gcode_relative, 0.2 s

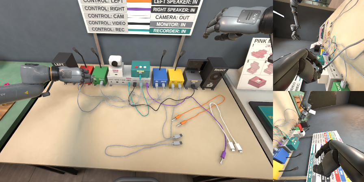R 554 -268 394, 73 -2 -69, 27 93 26, 11, tips 16 27 123, 25 65 125, 6 44 74, -13 41 67. L 583 242 156, 65 -36 -67, 25 93 -26, 0, tips 9 -37 122, 25 -58 125, 6 -45 63, -14 -43 56. Base. Head 0 50. Camera 127 0 601, 64 0 -77, 0 -100 0

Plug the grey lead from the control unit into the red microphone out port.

T1 G91 G1 X0.0 Y0.0 Z0.0 A0.0 B0.0 C0.0 S10.6
T2 G91 G1 X12.3 Y26.4 Z-19.5 A-0.1 B0.2 C8.4 S0.0
T2 M100 (thumb) 0.2 -1.1 -0.8
T2 M100 (index) 0.0 1.1 -1.0
